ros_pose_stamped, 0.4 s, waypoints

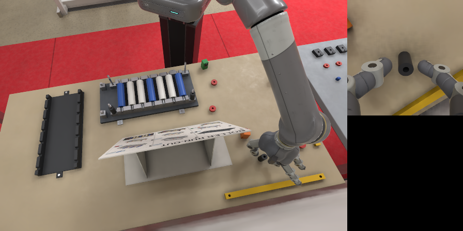R 489 617 890, 1 6 -100, 13 99 6, 37, tips 0 -31 176, 30 122 160, 0 29 178, -30 125 157. Base. Camera 778 403 1594, -38 -22 -90, -44 90 -3
pose: {position: {x: 0.4885, y: 0.6174, z: 0.8896}, orientation: {x: 0.066, y: 0.997, z: 0.031, w: 0.002}}
gripper: {position: 0.0373}
thumb: {thumb_x: 0.0000, thumb_y: -0.0314, thumb_z: 0.1759}
index: {index_x: 0.0303, index_y: 0.1218, index_z: 0.1596}
middle: {middle_x: 0.0000, middle_y: 0.0292, middle_z: 0.1783}
ring: {ring_x: -0.0303, ring_y: 0.1247, ring_z: 0.1571}
base: {forward: 0.0000, left: 0.0000, turn_left: 0.000}

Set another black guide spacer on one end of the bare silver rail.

pose: {position: {x: 0.4881, y: 0.6171, z: 0.8900}, orientation: {x: 0.065, y: 0.997, z: 0.032, w: 0.003}}
gripper: {position: 0.0134}
thumb: {thumb_x: 0.0000, thumb_y: -0.0190, thumb_z: 0.1740}
index: {index_x: 0.0303, index_y: 0.1232, index_z: 0.1581}
middle: {middle_x: 0.0000, middle_y: 0.0127, middle_z: 0.1755}
ring: {ring_x: -0.0303, ring_y: 0.1237, ring_z: 0.1581}
base: {forward: 0.0001, left: 0.0000, turn_left: 0.000}
